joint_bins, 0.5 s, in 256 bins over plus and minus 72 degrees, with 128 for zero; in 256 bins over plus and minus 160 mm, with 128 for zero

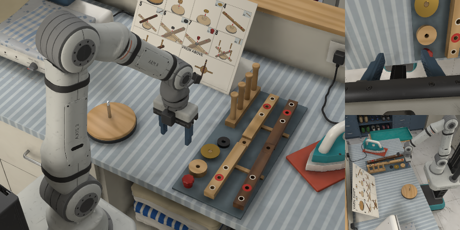R joints 7 4 133 1 43 -13, 402 -40 127, 0 1 -100, 10 -100 -1, 67. Torso joints 510. Camera -427 -718 1261, 55 45 -70, 62 -78 -2

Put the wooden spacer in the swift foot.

144 142 126 128 116 107 155 128
